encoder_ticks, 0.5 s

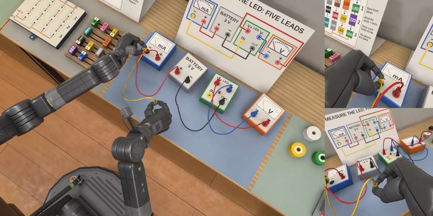R joints 35 11 -42 101 -2 -73 98, 566 -10 953, 41 57 -71, 81 -58 0, 0, tips 15 37 124, 16 57 125, 7 45 63, -10 43 56, -22 42 51. L joints 43 9 -27 65 -10 -57 98, 711 180 903, 57 -35 -74, -56 -83 -3, 0, tips 1 -38 122, 17 -51 124, 7 -45 62, -10 -43 56, -22 -41 51. Torso joints 340. Base. Camera 390 -212 1873, 19 18 -96, 66 -75 -1
2441,2178,1568,3197,2025,1213,3162,0,15,37,124,16,57,125,7,45,63,-10,43,56,-22,42,51,2540,2152,1738,2792,1933,1399,3167,0,1,-38,122,17,-51,124,7,-45,62,-10,-43,56,-22,-41,51,340,0,0,2048

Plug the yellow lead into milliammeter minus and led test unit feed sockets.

2441,2178,1568,3198,2025,1213,3162,0,21,69,109,22,26,109,7,44,63,-10,43,56,-21,41,51,2631,2119,1808,2681,2075,1286,3114,0,16,-56,117,20,-37,118,7,-45,62,-10,-43,56,-21,-41,51,340,0,0,2048
